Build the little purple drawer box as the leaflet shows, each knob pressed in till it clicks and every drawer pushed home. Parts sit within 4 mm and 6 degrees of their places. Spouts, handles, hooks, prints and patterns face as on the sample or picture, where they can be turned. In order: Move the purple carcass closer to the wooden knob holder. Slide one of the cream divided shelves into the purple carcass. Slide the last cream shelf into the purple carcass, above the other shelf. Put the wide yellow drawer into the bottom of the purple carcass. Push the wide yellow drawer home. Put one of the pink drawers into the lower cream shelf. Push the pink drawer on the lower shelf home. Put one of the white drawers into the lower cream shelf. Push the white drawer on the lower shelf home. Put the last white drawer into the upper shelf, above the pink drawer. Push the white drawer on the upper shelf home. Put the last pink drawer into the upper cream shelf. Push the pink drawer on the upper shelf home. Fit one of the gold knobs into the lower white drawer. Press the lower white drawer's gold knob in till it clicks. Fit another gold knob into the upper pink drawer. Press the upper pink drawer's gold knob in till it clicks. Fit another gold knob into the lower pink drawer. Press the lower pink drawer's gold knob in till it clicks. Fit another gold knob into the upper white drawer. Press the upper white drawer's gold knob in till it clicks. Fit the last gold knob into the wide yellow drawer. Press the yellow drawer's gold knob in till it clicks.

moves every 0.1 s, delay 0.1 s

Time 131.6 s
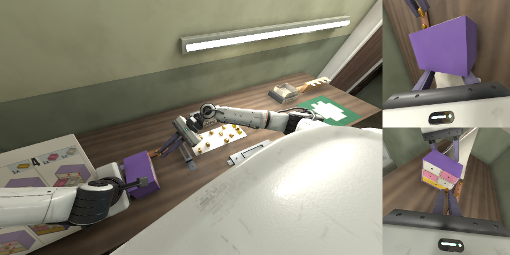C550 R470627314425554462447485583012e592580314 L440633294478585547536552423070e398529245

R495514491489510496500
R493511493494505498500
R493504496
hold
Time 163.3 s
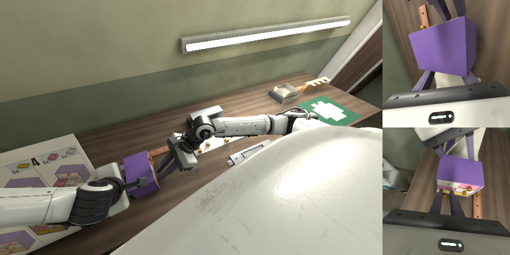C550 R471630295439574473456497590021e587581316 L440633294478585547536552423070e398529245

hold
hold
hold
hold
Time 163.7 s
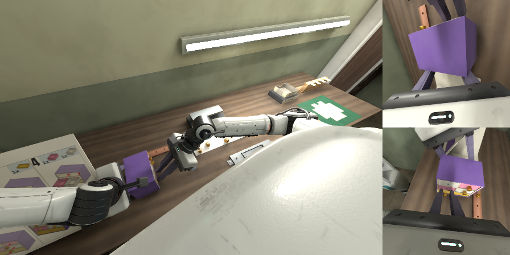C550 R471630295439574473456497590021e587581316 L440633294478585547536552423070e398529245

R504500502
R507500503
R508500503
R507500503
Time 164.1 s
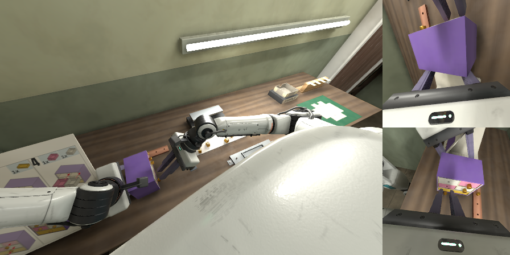C550 R473630296439575473456497590021e589579316 L440633294478585547536552423070e398529245

R504500502
R501500501
hold
R500500500500500499479
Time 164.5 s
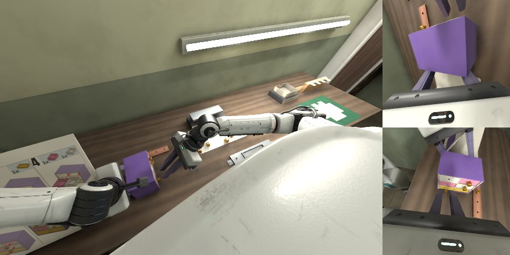C550 R474630297439574473456497590021e590578316 L440633294478585547536552423070e398529245

hold
hold
hold
hold
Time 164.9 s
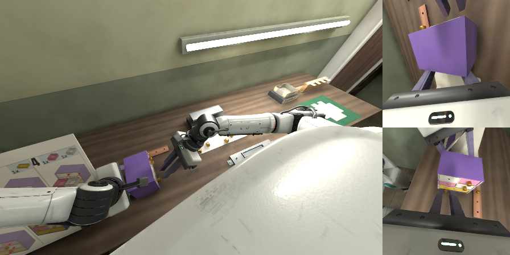C550 R474630297440575473456498590000e590579316 L440633294478585547536552423070e398529245

hold
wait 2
R498500499
R496500498
R493500497
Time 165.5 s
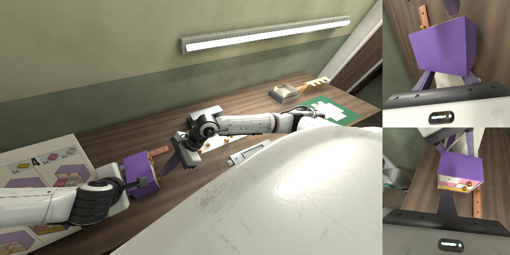C550 R474630296440575473456498590000e589579316 L440633294478585547536552423070e398529245

R491500496
R490501495
R490500495e490503503
R492500497
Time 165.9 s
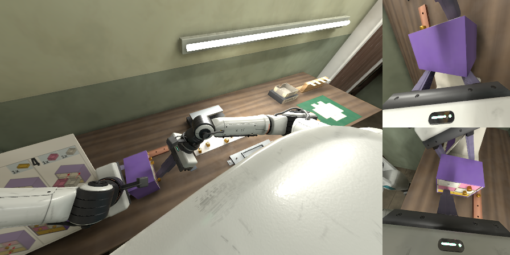C550 R470630294440575473456498590000e585581317 L440633294478585547536552423070e398529245

R494499497
R496499497
hold
hold
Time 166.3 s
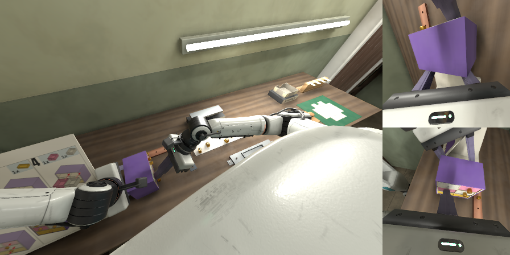C550 R468631294440576473457498590000e584582317 L439633294478585547536552422070e397529245

R499501499
R501504500
R506505503
R512504506
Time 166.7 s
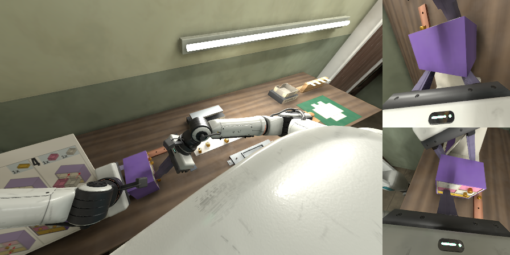C550 R469632294440575473456498590000e585582317 L440633294478585547536552422070e398529245

R515502507
R514500506
R511500505
R507500504
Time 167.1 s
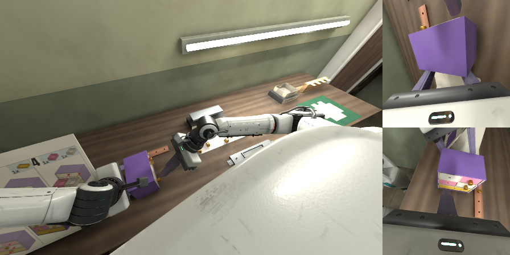C550 R475632297440575473456497590000e591578316 L440633294478585547536552423070e398529245

R503500502
R501500501
hold
hold
hold
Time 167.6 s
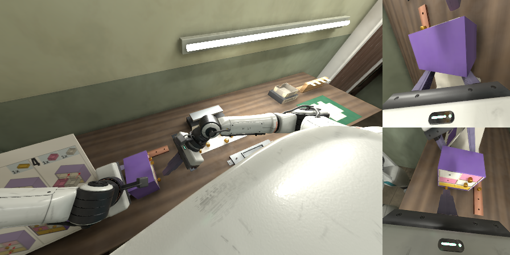C550 R476632298440575473456498590000e592577316 L440633294478585547536552423070e398529245

R498496499
R496493498 L499500499
hold
hold
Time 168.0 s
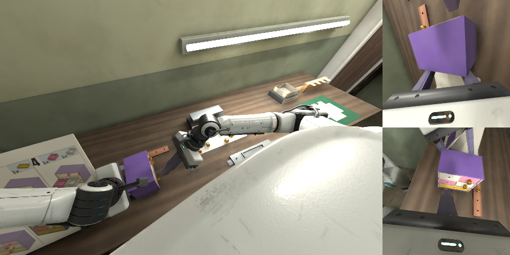C550 R475631297440575473456498590000e591578316 L439633294478585547536552423070e398529245

hold
R498500499
R495500498
hold
R499500499
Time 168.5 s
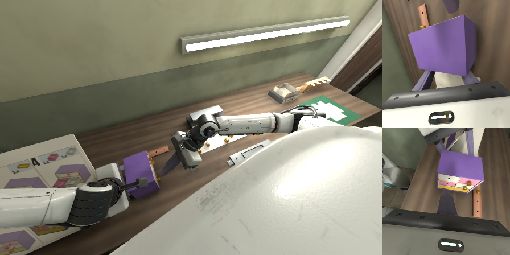C550 R474631297440575473456498590000e590578316 L439633294478585547536552423070e398529245

hold
hold
hold
R498500499
R496500498
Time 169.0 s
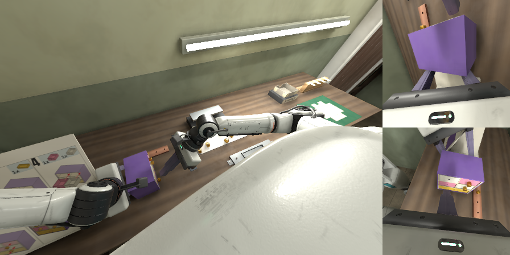C550 R474631296440575473456498590000e589579316 L439633294478585547536552423070e398529245

R493500497
R491500496
R490500495
R490500495
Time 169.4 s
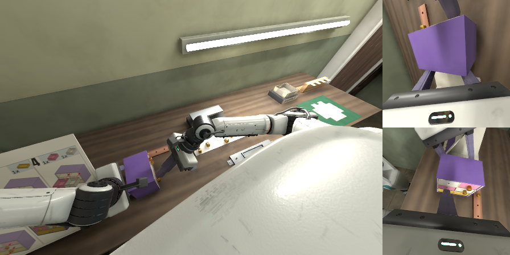C550 R470631294440575473456498590000e586581317 L439633294478585547536552423070e398529245

R492500497
R495499497
R496499497 L502500500
R497499498
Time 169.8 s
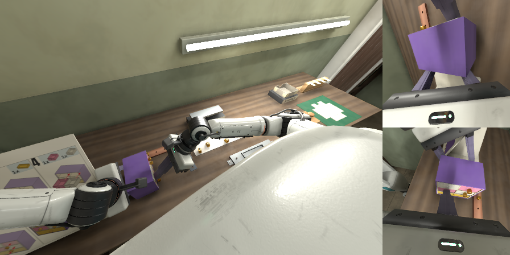C550 R468631294440576473457498590000e583583317 L439633294478585547536552422070e397529244

hold
hold
R499501499
R501503500
R506504503
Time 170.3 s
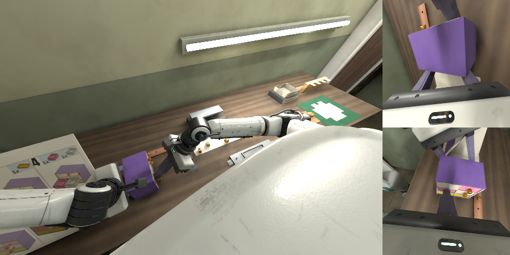C550 R468632294440575473456498590000e584583317 L439633294478585547536552422070e397529245

R511504505
R514502507
R514500506
R511500505
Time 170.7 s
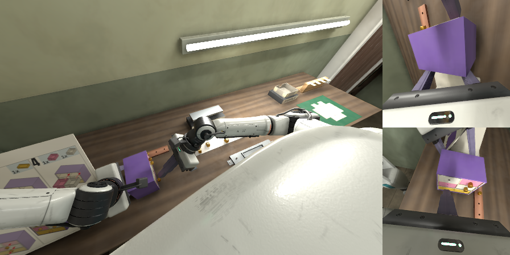C550 R474632296440575473456498590000e589580316 L439633294478585547536552423070e398529245

R508500504
hold
hold
hold
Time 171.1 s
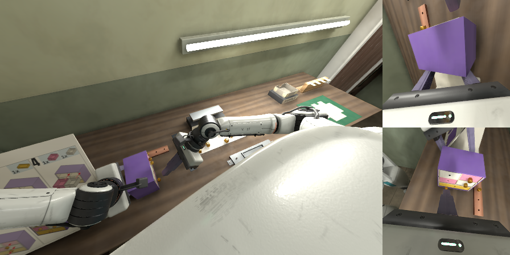C550 R476632297440575473456498590000e591578315 L439633294478585547536552423070e398529245

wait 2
R499497499
R497493499 L499500500e495504496
hold
R499498499 L499500499
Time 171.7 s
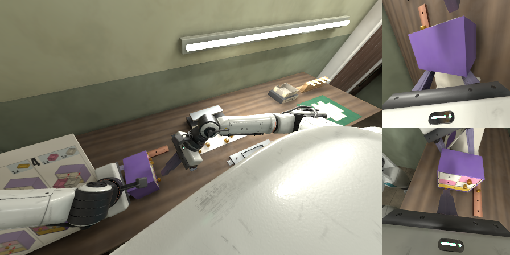C550 R475631297440575473456498590000e591578316 L439633294478585547536552423070e397530244

hold
R500500500
Re500497502
R497500499
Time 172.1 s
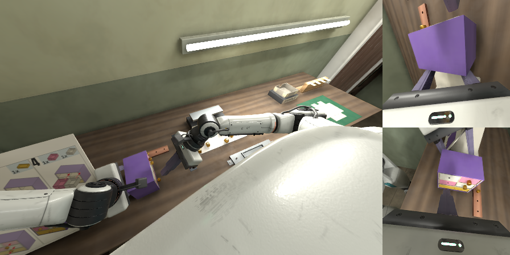C550 R475631297440575473456498590000e591578316 L439633294478585547536552423070e396530244

R496500498
R497500498
hold
hold
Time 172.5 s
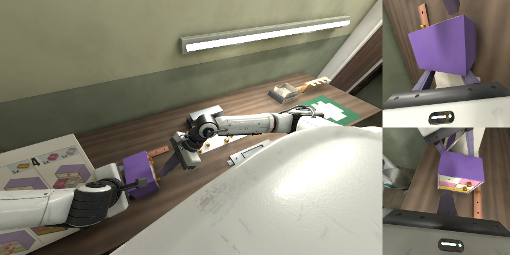C550 R474630296440575473456498590000e589578316 L439633294478585547536552423070e396530244

hold
R498500499
R496500498
R493500497
R491500496
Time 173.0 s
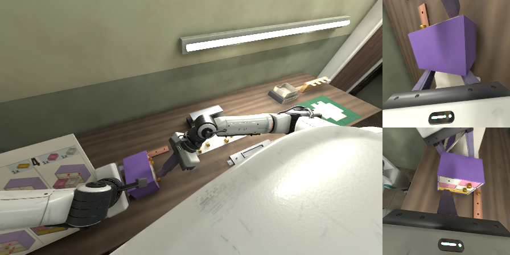C550 R472630295440575473456498590000e588580317 L439633294478585547536552423070e397530244

R490500495
R490500495
R492500496
R494500497
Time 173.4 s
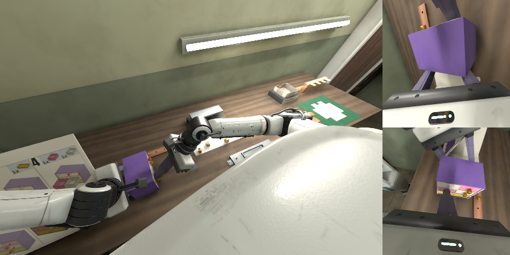C550 R468631294440575473457498590000e583582317 L439633293478585547536552423070e396530244

hold
hold
hold
R500499499
R504499501
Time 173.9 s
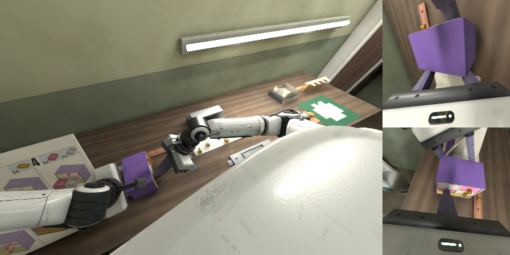C550 R468631294440575473457498590000e583582317 L439633293478585547536552422070e396530243

R509499504
R513500506
R512500506
R509500505
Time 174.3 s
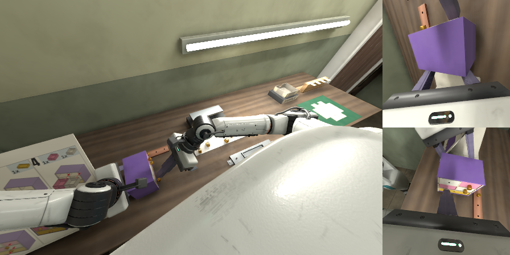C550 R472631296440575473456497590000e588580316 L439633294478585547536552423070e396530244

hold
hold
hold
R499503499497500505526
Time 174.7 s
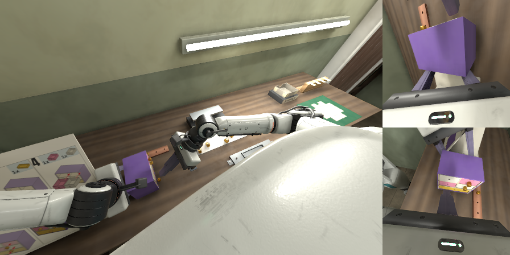C550 R473631296440575473456498590000e589579316 L439633294478585547536552423070e396530244

R497506498493500511500
R496510497491500515500
R495512498490501516500
R495511500494501511500
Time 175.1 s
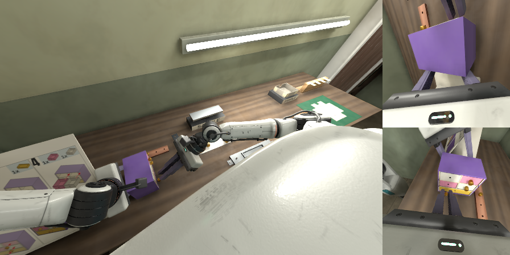C550 R472635295426557464457501590026e595581311 L439633294478585547536552423070e396530244

R496508499
R498505498
hold
hold
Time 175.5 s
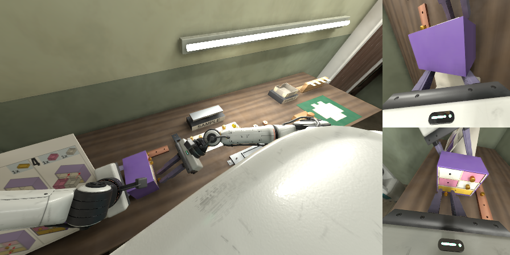C550 R471637295424554464457500590026e594583309 L439633294478585547536552423070e396530244

hold
hold
R497503499
R494505498500501500500
R494506498
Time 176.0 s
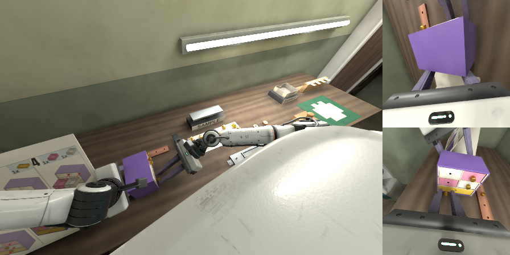C550 R469638294424554464458500591026e593585309 L439633294478585547536552423070e397530244

R496505499
R498503499
hold
hold
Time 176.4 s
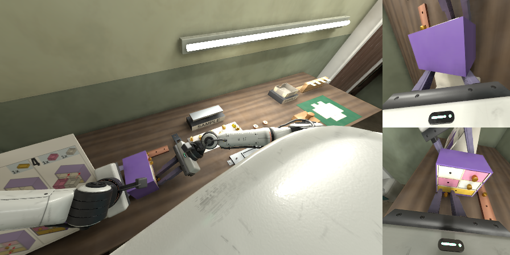C550 R468640294424554465458500591026e592586309 L439633294478585547536552423070e397530244

R500499500500500500474
hold
hold
hold
hold
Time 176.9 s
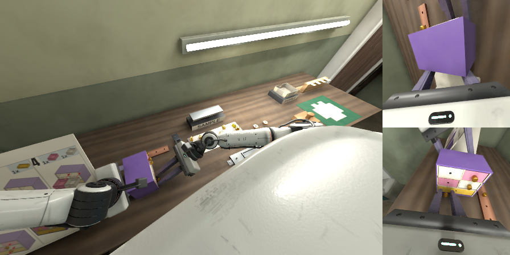C550 R468639294424554465458500591013e592586309 L439633294478585547536552423070e397530244

hold
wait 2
R502498501
R504495503501499499500
R508492509504497493500
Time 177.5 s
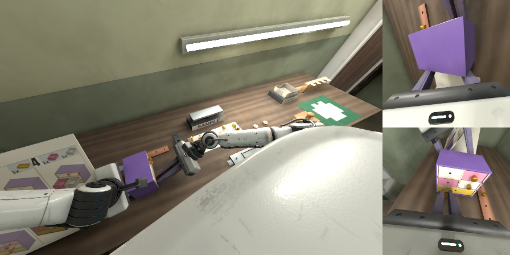C550 R469638294424555465457500590012e593585309 L439633294478585547536552423070e396530244

R511492517508496486500
R513495523511494480500
R513497528514493476500
R513496530515492474500e462485527
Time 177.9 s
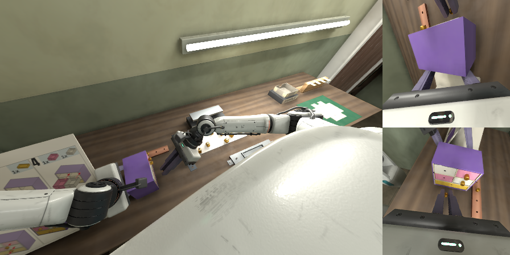C550 R474636304446578470450498586012e586578319 L439633294478585547536552423070e396530244

R513496529516492474500e457485525
R511499523516494474500e452489521
R508502516516496474500
R504505509517498474500
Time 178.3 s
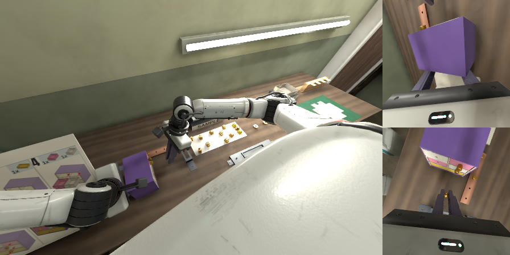C550 R479635315484598488441500581012e565573328 L439633294478585547536552423070e396530244

R502507504518499474500
R501508501518499475500
R501507500517499478500
R501507500511499487500
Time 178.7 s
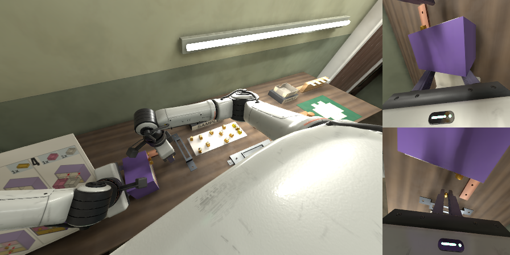C550 R480638316521597514441501581012e538572327 L439633294478585547536552423070e397530244

R500506500504500496500
R500504500
R500502499
hold
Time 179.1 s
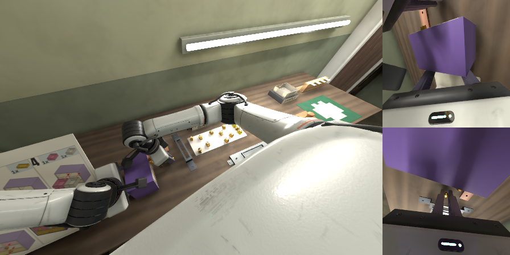C550 R480640316525595518441500581012e535572326 L439633294478585547536552423070e397530244

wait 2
R500501499
R500502499
R499503499
R499503499500499500510
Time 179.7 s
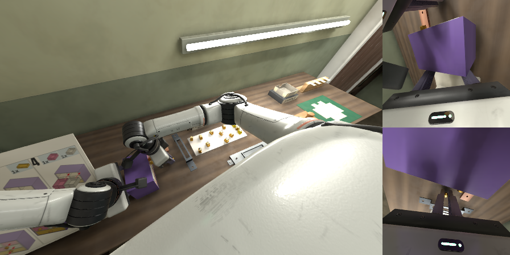C550 R480640315524595518441500581012e535573326 L439633294478585547536552423070e396530244

R500502499500499499508
hold
hold
hold
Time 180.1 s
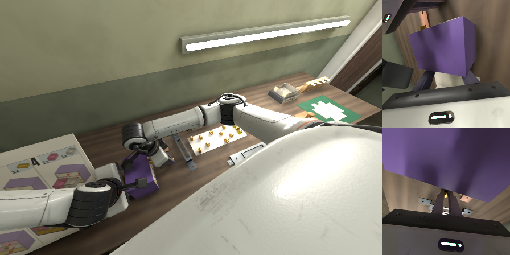C550 R480641315525595518440501580022e534573325 L439633294478585547536552423070e397530244

hold
hold
hold
R501500501497500504500
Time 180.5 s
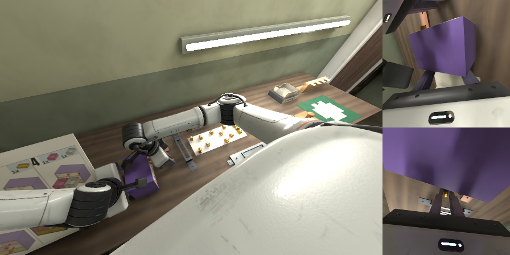C550 R480641315525595518440501580020e534573325 L439633294478585547536552423070e396530244

R501501502494500509500
R502501502490500514500
R503500502486500518500
R503500502485500520500
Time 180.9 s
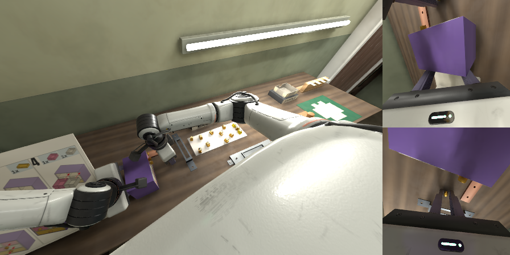C550 R481641316505600503440500580020e551573328 L439633294478585547536552423070e397530244

R503499502486500519500
R502498502489500515500
R501498502492500511500
hold
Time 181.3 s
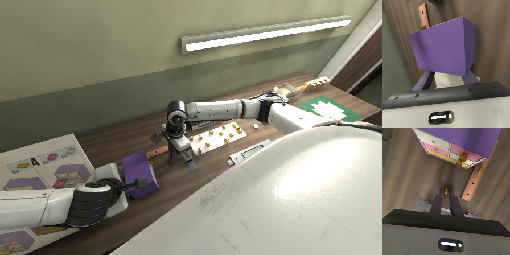C550 R481640317482597487440500580020e569574327 L439633294478585547536552423070e396530244

R500500500499500501500
hold
hold
hold
R502502500
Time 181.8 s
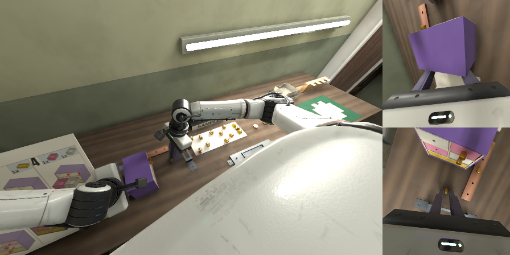C550 R481640317481597486440500580020e570574327 L439633294478585547536552423070e396530244

R502503500500501499479
R502502500
R500501500500500500500
hold
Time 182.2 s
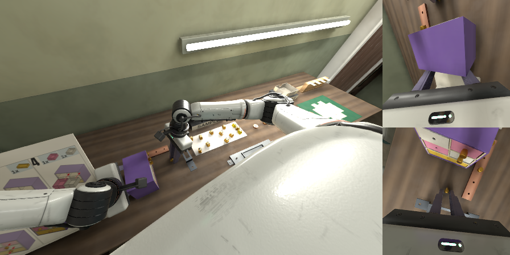C550 R482641317481597486440500580013e570574327 L439633294478585547536552423070e397530244

R500500500
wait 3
R500496500
R500492498498501499500
R497484486490504495500
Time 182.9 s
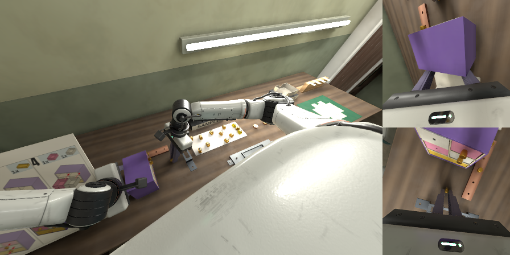C550 R482639317481597485441501581012e570573327 L439633294478585547536552423070e396530244

R495476472481508490500
R494473464477511486500
R492475463476511485500
R490490470482508488500
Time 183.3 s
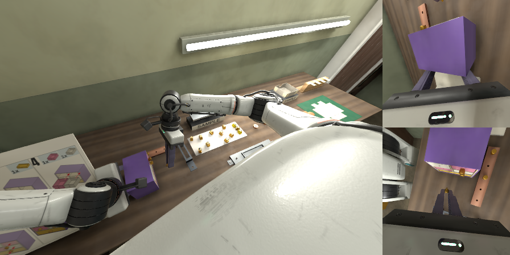C550 R479629302495590456457538582012e558574328 L439633294478585547536552423070e397530244

R488505480490504493500
R490508489496502497500
R492503495
hold
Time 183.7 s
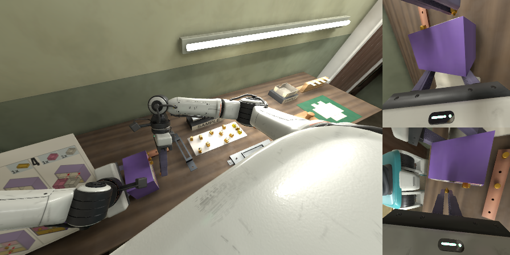C550 R475630296499585448464548580012e551576327 L439633294478585547536552423070e397530244

hold
hold
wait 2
R497500499
R494500498
